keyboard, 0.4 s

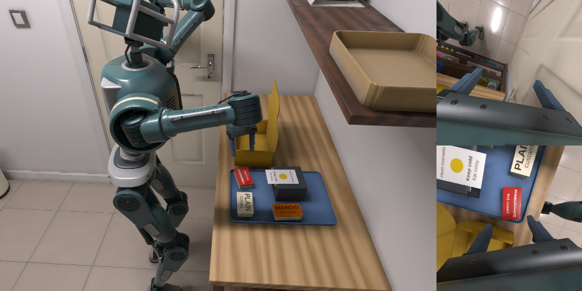R 109 768 937, 9 96 -27, -90 -4 -44, 74. L -284 561 1552, 0 100 0, -9 0 100, 110. Base. Camera 1750, 1 62 78, 100 -2 0

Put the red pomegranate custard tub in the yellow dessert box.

R> a2 f38 s19 k2 e12 l3
